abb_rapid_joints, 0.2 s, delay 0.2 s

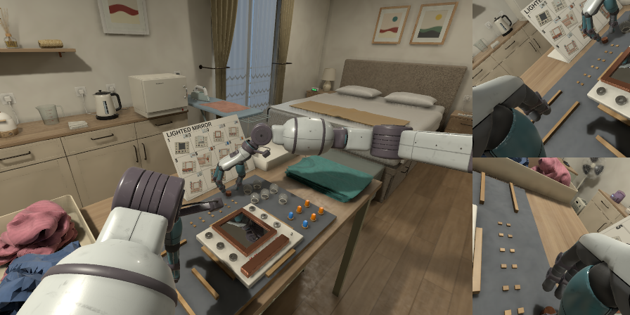R joints 94 36 -75 77 86 -52 -20, 867 -104 70, 2 3 -100, 59 81 4, 32, tips 21 32 153, 34 84 154, 9 84 155. L joints 61 61 -32 123 58 -77 27, 648 277 172, 0 0 -100, -94 34 0, 119, tips 21 12 152, 30 -128 154, 6 -128 154. Torso joints 477. Base. Camera 259 440 599, 65 -62 -44, -68 -73 2
T_ROB_R: MoveAbsJ [93.8,36.2,-75.3,77.0,86.3,-51.7,-19.5], vmax, fine, tool0;
T_ROB_R: g_MoveTo 31.7;
T_ROB_R: Set_thumb [21.0,32.0,153.1];
T_ROB_R: Set_index [33.8,84.1,154.3];
T_ROB_R: Set_middle [9.0,84.2,154.5];
T_ROB_L: MoveAbsJ [60.9,61.0,-31.8,123.2,58.4,-76.6,26.7], vmax, fine, tool0;
T_ROB_L: g_MoveTo 119.0;
T_ROB_L: Set_thumb [21.4,12.0,152.3];
T_ROB_L: Set_index [29.7,-127.7,154.2];
T_ROB_L: Set_middle [5.9,-128.4,154.5];
Set_torso [476.7];
Set_base [0.0,0.0,0.0];

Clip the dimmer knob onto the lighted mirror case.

T_ROB_R: MoveAbsJ [93.5,36.5,-75.7,76.8,83.0,-49.5,-14.5], vmax, fine, tool0;
T_ROB_R: g_MoveTo 31.6;
T_ROB_R: Set_thumb [21.2,31.8,153.1];
T_ROB_R: Set_index [33.8,84.2,154.3];
T_ROB_R: Set_middle [9.0,83.9,154.6];
T_ROB_L: g_MoveTo 118.8;
T_ROB_L: Set_thumb [22.0,11.6,152.3];
T_ROB_L: Set_index [29.7,-127.7,154.0];
